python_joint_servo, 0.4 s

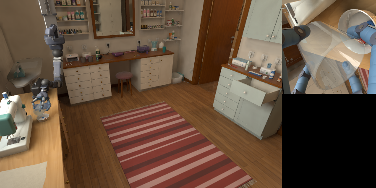R joints 26 25 100 1 -73 -126, 547 -272 220, 71 -35 -61, 4 89 -46, 81, tips 0 -50 146, 47 1 146, 0 48 147, -50 0 147. Torso joints 282. Base. Camera 2062 -152 1036, -76 44 -47, 50 86 0
arm.servo_j([0.457, 0.437, 1.745, 0.013, -1.273, -2.199])
arm.gripper.move(0.081)
arm.move_thumb(0.000, -0.050, 0.146)
arm.move_index(0.047, 0.001, 0.146)
arm.move_middle(0.000, 0.048, 0.147)
arm.move_ring(-0.050, 0.000, 0.147)
torso.move(0.282)
base.move(0.000, 0.000, 0.000)

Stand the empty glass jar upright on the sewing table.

arm.servo_j([0.457, 0.392, 2.001, 0.031, -1.662, -1.976])
arm.gripper.move(0.067)
arm.move_thumb(-0.001, -0.035, 0.143)
arm.move_index(0.022, 0.002, 0.140)
arm.move_middle(0.000, 0.023, 0.141)
arm.move_ring(-0.024, 0.001, 0.141)
